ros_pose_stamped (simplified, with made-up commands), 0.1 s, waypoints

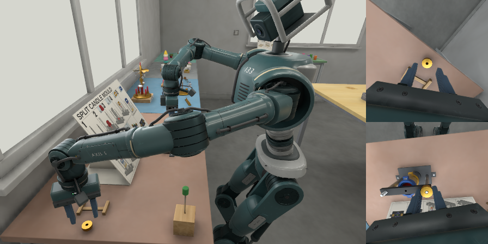R 406 22 158, 0 -1 -100, -28 96 -1, 27. L 561 453 48, -1 0 -100, 84 54 -1, 48. Base. Camera 216 826 558, 15 -89 -44, -98 -18 2
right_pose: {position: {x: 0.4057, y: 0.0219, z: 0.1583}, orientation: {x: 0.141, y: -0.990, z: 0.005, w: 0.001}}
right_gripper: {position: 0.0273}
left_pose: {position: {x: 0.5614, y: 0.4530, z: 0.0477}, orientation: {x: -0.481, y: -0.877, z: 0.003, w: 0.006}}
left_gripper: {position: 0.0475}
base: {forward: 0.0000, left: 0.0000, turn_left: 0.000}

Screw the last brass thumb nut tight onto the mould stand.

right_pose: {position: {x: 0.4043, y: 0.0230, z: 0.1578}, orientation: {x: -0.210, y: -0.978, z: 0.004, w: 0.005}}
right_gripper: {position: 0.0196}
left_pose: {position: {x: 0.5614, y: 0.4531, z: 0.0471}, orientation: {x: -0.484, y: -0.875, z: 0.004, w: 0.006}}
base: {forward: -0.0003, left: 0.0001, turn_left: 0.000}
